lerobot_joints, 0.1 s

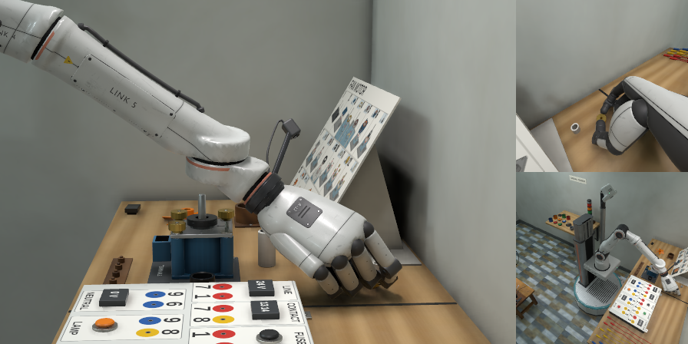R joints -10 21 104 -78 20 134, 796 98 9, 48 39 -78, 63 -78 0, 7, tips 24 46 154, 26 85 157, 9 64 89, -14 60 80, -31 59 72. Torso joints 302. Base. Camera 672 -1045 390, -4 98 -19, 100 4 0
{"j1.pos": -9.9, "j2.pos": 21.2, "j3.pos": 104.3, "j4.pos": -78.4, "j5.pos": 20.0, "j6.pos": 134.2, "grip.pos": 5, "thumb_x.pos": 24.4, "thumb_y.pos": 46.3, "thumb_z.pos": 154.3, "index_x.pos": 25.9, "index_y.pos": 85.2, "index_z.pos": 156.8, "middle_x.pos": 9.0, "middle_y.pos": 64.2, "middle_z.pos": 88.8, "ring_x.pos": -14.1, "ring_y.pos": 60.3, "ring_z.pos": 80.0, "little_x.pos": -30.8, "little_y.pos": 59.0, "little_z.pos": 72.4, "t1.pos": 302.4, "forward.pos": 0.0, "left.pos": 0.0, "turn_left.pos": 0.0}

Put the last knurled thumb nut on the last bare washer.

{"j1.pos": -9.9, "j2.pos": 21.2, "j3.pos": 104.3, "j4.pos": -78.4, "j5.pos": 20.0, "j6.pos": 134.2, "grip.pos": 8, "thumb_x.pos": 24.4, "thumb_y.pos": 43.3, "thumb_z.pos": 154.3, "index_x.pos": 25.9, "index_y.pos": 88.2, "index_z.pos": 156.8, "middle_x.pos": 9.1, "middle_y.pos": 64.2, "middle_z.pos": 88.7, "ring_x.pos": -14.8, "ring_y.pos": 60.0, "ring_z.pos": 80.2, "little_x.pos": -30.2, "little_y.pos": 58.9, "little_z.pos": 72.4, "t1.pos": 302.4, "forward.pos": 0.0, "left.pos": 0.0, "turn_left.pos": 0.0}
